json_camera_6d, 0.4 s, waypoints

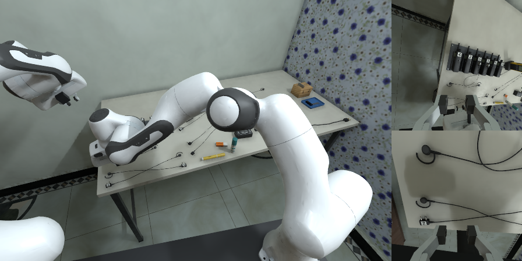R -328 137 847, -1 68 74, 91 -29 28, 30. L -534 -128 820, 15 44 88, 81 -57 14, 26. Camera 760, 0 -73 -68
{"right": {"position": [-0.328, 0.137, 0.847], "rotation": [-0.405, -0.677, 0.614, 0.914, -0.290, 0.283], "gripper": 0.030}, "left": {"position": [-0.534, -0.128, 0.820], "rotation": [-0.566, -0.694, 0.445, 0.810, -0.569, 0.143], "gripper": 0.026}}

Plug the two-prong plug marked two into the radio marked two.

{"right": {"position": [-0.382, 0.195, 0.827], "rotation": [-0.427, -0.568, 0.704, 0.904, -0.296, 0.309], "gripper": 0.030}, "left": {"position": [-0.533, -0.128, 0.820], "rotation": [-0.564, -0.696, 0.445, 0.812, -0.567, 0.142], "gripper": 0.026}}
